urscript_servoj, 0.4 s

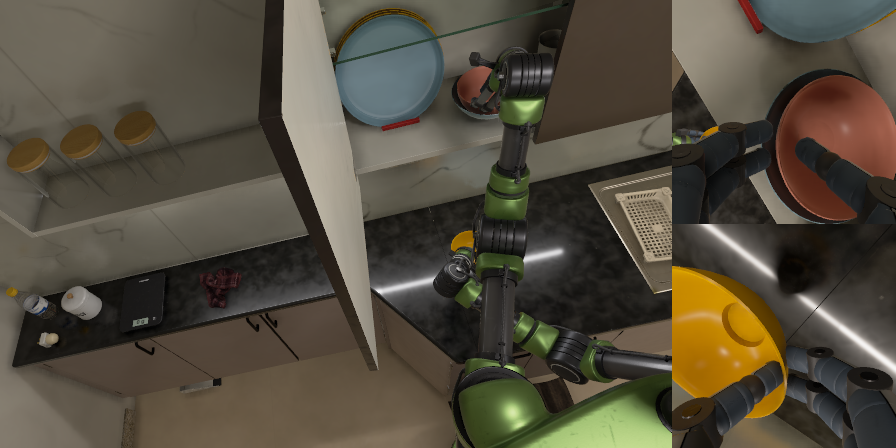R joints -46 31 74 -61 -91 -90, 613 111 155, 41 -9 -91, -60 73 -34, 0, tips 0 -8 144, 12 6 146, -12 4 146. L joints -20 85 75 -8 -100 153, 736 54 725, 44 23 -87, 80 -54 26, 16, tips 0 17 145, 12 -16 146, -12 -16 147. Torso joints 702. Base. Camera -32 356 1474, 56 8 -83, -12 -98 -18
servoj([-0.7953, 0.5378, 1.2978, -1.0642, -1.5926, -1.5759]) # right
rq_move(255) # right
set_thumb([0.000, -0.008, 0.144]) # right
set_index([0.012, 0.006, 0.146]) # right
set_middle([-0.012, 0.004, 0.146]) # right
servoj([-0.3488, 1.4920, 1.3070, -0.1335, -1.7501, 2.6773]) # left
rq_move(223) # left
set_thumb([0.000, 0.017, 0.145]) # left
set_index([0.012, -0.016, 0.146]) # left
set_middle([-0.012, -0.016, 0.147]) # left
set_torso([0.702])
set_base([0.000, 0.000, 0.0000])

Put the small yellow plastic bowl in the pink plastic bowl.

servoj([-0.8016, 0.5422, 1.3558, -1.0709, -1.6144, -1.6370]) # right
set_thumb([0.000, 0.010, 0.134]) # right
set_index([0.012, -0.009, 0.139]) # right
set_middle([-0.012, -0.010, 0.138]) # right
servoj([-0.1499, 1.4412, 1.6826, 0.1262, -1.8525, 2.7315]) # left
rq_move(222) # left
set_thumb([0.000, 0.018, 0.145]) # left
set_base([0.000, 0.000, -0.0002])
